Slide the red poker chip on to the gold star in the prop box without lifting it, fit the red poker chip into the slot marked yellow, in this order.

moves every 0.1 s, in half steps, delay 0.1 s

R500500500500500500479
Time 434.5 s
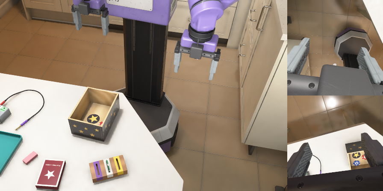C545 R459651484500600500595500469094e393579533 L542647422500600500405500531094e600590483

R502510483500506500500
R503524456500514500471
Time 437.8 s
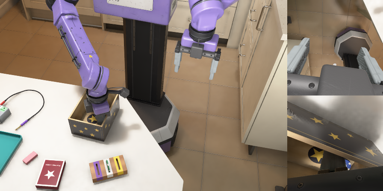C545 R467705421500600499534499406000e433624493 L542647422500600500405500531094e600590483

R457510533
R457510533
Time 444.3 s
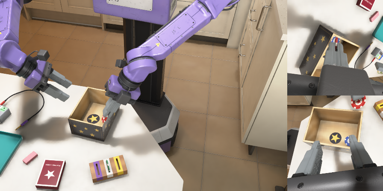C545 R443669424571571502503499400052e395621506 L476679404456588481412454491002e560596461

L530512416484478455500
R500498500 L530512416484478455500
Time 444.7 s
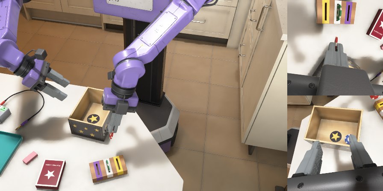C545 R442669424571571502504500400052e395620506 L482681390482594470404476483002e544597461

L524546427485478456500
L516562450488482464500
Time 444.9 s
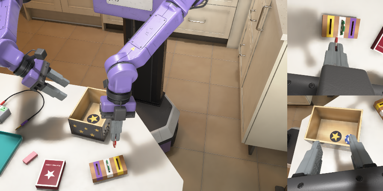C545 R442669424571571502504500400052e395620506 L484683383496594466403487478002e535602461

L506564472491488475500
L501548489
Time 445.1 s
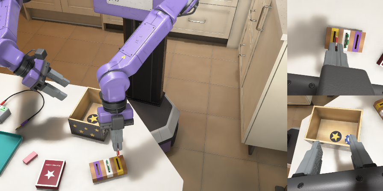C545 R442669424571571502504500400052e395620506 L485688379507593463404497473002e529609461

L499526497497498494500
hold
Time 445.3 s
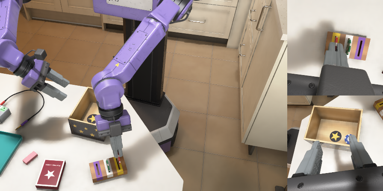C545 R442669424571571502504500400052e395620506 L485692378511592462404500471002e527611461

hold
hold
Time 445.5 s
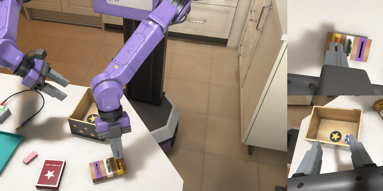C545 R443669424571571502504500400052e395620506 L485693378512591461404500471002e527612461

L497504501
L496506503
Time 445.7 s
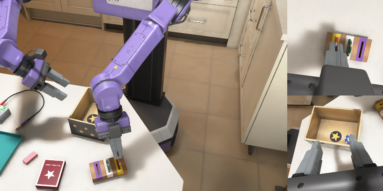C545 R442669424571571502504500400052e395620506 L485693378512591461404500471002e527612461

L496508503
L497510501
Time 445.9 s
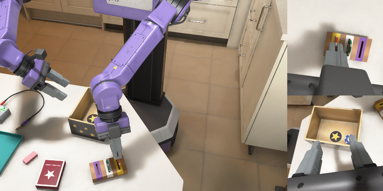C545 R443669424571571502504500400052e395620506 L485694378512591461404500471002e526612461

L499512502
L500512500
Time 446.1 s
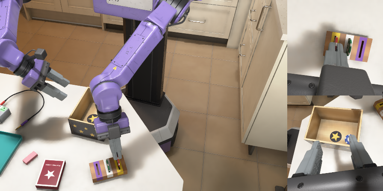C545 R443669424571571502504500400052e395620506 L485695378512591461404500471002e526613461

L500516500
L500518500
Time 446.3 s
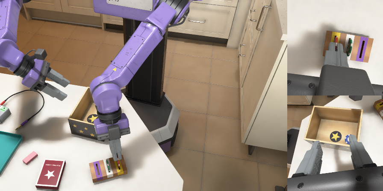C545 R443669424571571502504500400052e395620506 L485695378512591461404500471002e526613461

L500522500e502518496
L500520500
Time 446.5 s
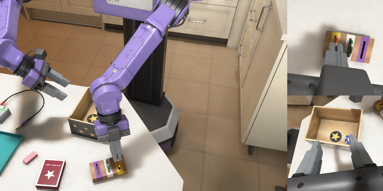C545 R443669424571571502504500400052e395620506 L485697378512591461404500471002e526614461

L500516500
hold
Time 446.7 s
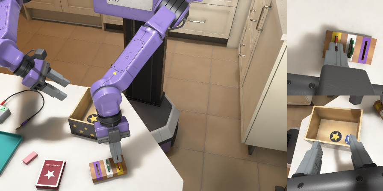C545 R443669424571571502504500400052e395620506 L485699378512591461404500471002e526616461

hold
hold
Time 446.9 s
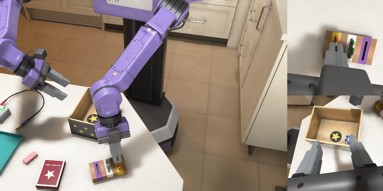C545 R443669424571571502504500400052e395620506 L485699378512591461404500471002e526616461

hold
L500504500500500500520
hold
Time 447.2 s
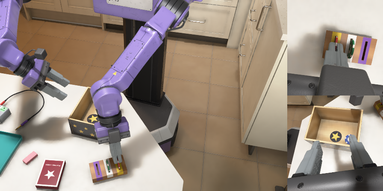C545 R443669424571571502504500400052e395620506 L485699378512591461404500471010e526616461

hold
hold
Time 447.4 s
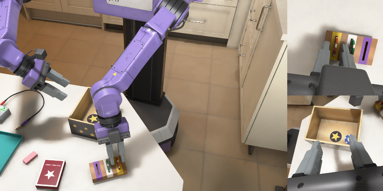C545 R443669424571571502504500400052e395621506 L485700378512591461404500471022e526617461

L499486502
L501462503
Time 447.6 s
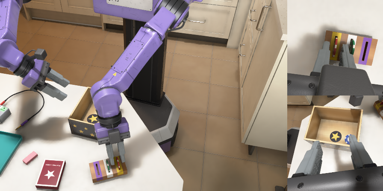C545 R443669424571571502504500400052e395621506 L485699378512591461404500471022e526616461

L500432500
L500406500
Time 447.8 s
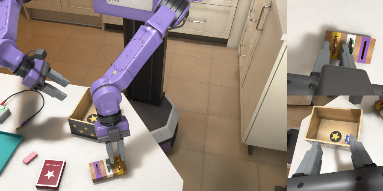C545 R442669424571571502504500400052e395620506 L485695378512591461404500471022e526613461

L500396500500500500536
L501402503
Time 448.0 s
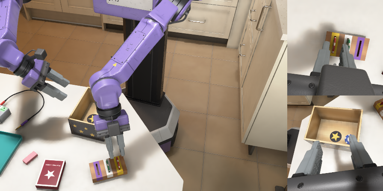C545 R443669424571571502504500400052e395620506 L484686378512591461404500471036e527608462

L502426501
L502458501
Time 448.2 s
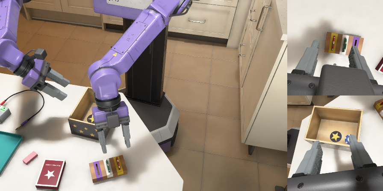C545 R443669424571571502504500400052e395620506 L485679378512591460404500471058e528604463

hold
hold
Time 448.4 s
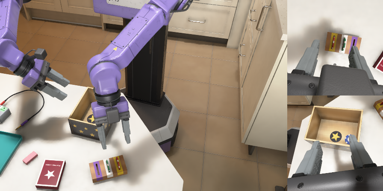C545 R443669424571571502504500400052e395621506 L485677378512591460404500471058e528603463

L500498500
hold
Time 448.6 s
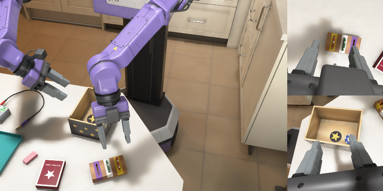C545 R443669424571571502504500400052e395620506 L485677378512591461404500471058e528603463

hold
hold
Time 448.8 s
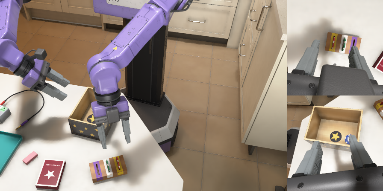C545 R443669424571571502504500400052e395620506 L485677378512591461404500471058e528603463

hold
hold
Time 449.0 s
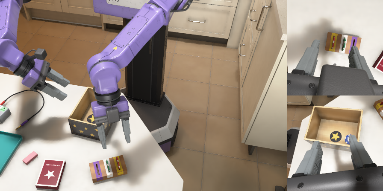C545 R443669424571571502504500400052e395620506 L485677378512591461404500471058e528603463

hold
hold
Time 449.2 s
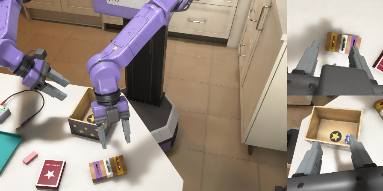C545 R443669424571571502504500400052e395620506 L485677378512591461404500471058e528603463

hold
hold
hold
L500500500
done
